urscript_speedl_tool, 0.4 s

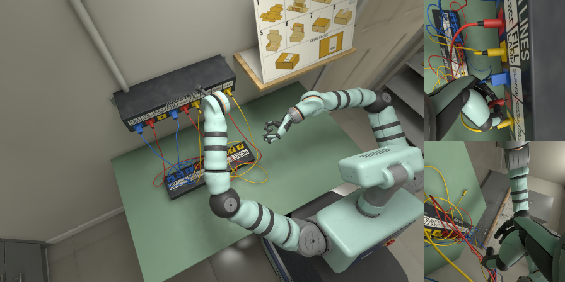R 176 730 421, -84 50 21, -25 0 -97, 13, tips 15 22 90, 14 58 91, 5 37 63. L 12 662 534, 31 30 90, 27 -94 22, 2, tips 13 -27 91, 16 -45 93, 6 -38 53. Base. Camera 1806, -3 88 47, 100 3 0

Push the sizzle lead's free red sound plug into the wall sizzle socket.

speedl(in_tool([0.002, 0.001, 0.000, 0.00, 0.00, 0.00]), a=5) # right
rq_move(214) # right
set_thumb([0.000, 0.000, 0.000]) # right
set_index([0.000, 0.000, 0.000]) # right
set_middle([0.000, 0.000, 0.000]) # right
speedl(in_tool([0.017, 0.001, 0.017, 0.00, 0.00, 0.00]), a=5) # left
rq_move(255) # left
set_thumb([0.003, -0.003, -0.002]) # left
set_index([0.002, 0.002, -0.005]) # left
set_middle([0.000, 0.000, 0.000]) # left
set_base([0.000, 0.000, 0.000])
